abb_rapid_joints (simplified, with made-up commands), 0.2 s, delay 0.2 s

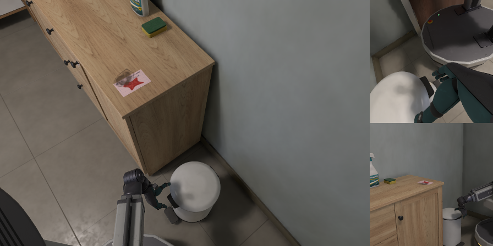R joints -77 74 5 154 90 41, 273 387 447, 76 12 -64, -38 -73 -57, 93, tips 15 -10 122, 21 103 119, 4 105 123, -13 105 119, -28 102 98. Torso joints 268. Camera 242 78 1726, 16 46 -87, 96 -29 2
MoveAbsJ [-76.9,73.9,4.9,153.6,90.0,41.1], v10, fine, tool0;
g_MoveTo 93.1;
Set_thumb [14.9,-9.8,122.0];
Set_index [21.3,103.5,119.0];
Set_middle [4.0,105.1,122.9];
Set_ring [-12.5,105.5,119.4];
Set_little [-28.4,101.6,98.4];
Set_torso [267.6];

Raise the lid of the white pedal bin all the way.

MoveAbsJ [-76.3,72.2,8.7,154.0,87.6,44.6], v80, fine, tool0;
Set_thumb [14.8,-9.7,122.0];
Set_index [21.3,103.4,119.1];
Set_middle [3.9,105.1,122.9];
Set_ring [-12.6,105.3,119.5];
Set_little [-28.4,101.5,98.4];
